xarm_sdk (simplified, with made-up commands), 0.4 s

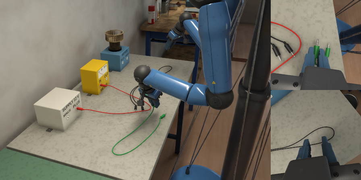R 419 -390 175, 48 -15 -87, -30 -95 0, 28. L 285 101 67, -9 -45 -89, -98 19 0, 11. Base. Camera -124 1058 733, 41 -77 -49, -88 -47 -1
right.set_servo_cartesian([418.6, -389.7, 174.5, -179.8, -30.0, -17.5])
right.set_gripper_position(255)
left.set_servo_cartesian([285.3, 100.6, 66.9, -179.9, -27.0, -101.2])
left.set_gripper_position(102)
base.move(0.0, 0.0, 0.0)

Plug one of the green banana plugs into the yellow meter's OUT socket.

right.set_servo_cartesian([418.6, -389.8, 174.5, -179.8, -30.0, -17.5])
left.set_servo_cartesian([306.3, 89.1, 79.4, -179.9, -27.0, -93.2])
left.set_gripper_position(4)
base.move(0.0, -0.1, 0.0)
